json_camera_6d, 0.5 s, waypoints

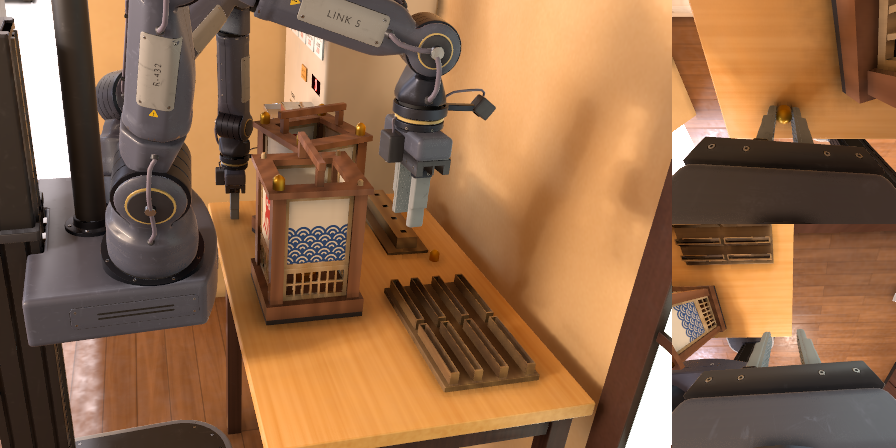R 98 -18 936, -6 89 44, 32 44 -84, 36. L -250 -30 1697, -7 89 44, 17 45 -88, 21. Base. Camera 756, 6 -89 -44
{"right": {"position": [0.098, -0.018, 0.936], "rotation": [0.944, -0.090, 0.318, 0.325, 0.437, -0.839], "gripper": 0.036}, "left": {"position": [-0.250, -0.030, 1.697], "rotation": [0.983, -0.019, 0.185, 0.174, 0.448, -0.877], "gripper": 0.021}, "base": [0.000, 0.000, 0.000]}

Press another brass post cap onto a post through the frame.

{"right": {"position": [0.098, -0.018, 0.936], "rotation": [0.944, -0.090, 0.318, 0.325, 0.437, -0.839], "gripper": 0.036}, "left": {"position": [-0.235, -0.195, 1.608], "rotation": [0.983, -0.020, 0.185, 0.174, 0.448, -0.877], "gripper": 0.000}, "base": [0.000, 0.000, 0.000]}
